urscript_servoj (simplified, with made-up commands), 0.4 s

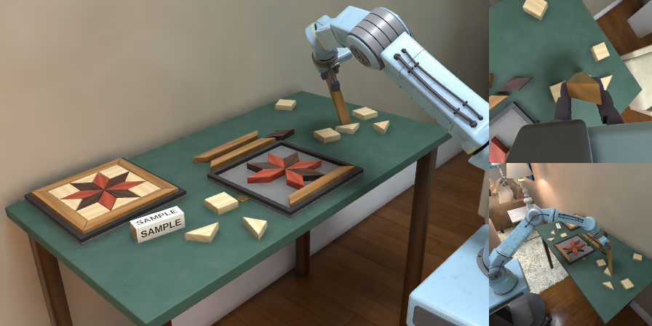R joints -8 53 -47 68 6 41 -12, 743 -262 192, 38 -55 -74, -47 -81 36, 29. Torso joints 462. Base. Camera -181 957 659, 65 -62 -44, -70 -71 -4
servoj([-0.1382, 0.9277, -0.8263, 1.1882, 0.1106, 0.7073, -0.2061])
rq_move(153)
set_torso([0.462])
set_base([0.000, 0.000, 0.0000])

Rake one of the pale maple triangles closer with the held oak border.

servoj([-0.1309, 0.9153, -0.8328, 1.1461, 0.0861, 0.7635, -0.2230])
rq_move(182)
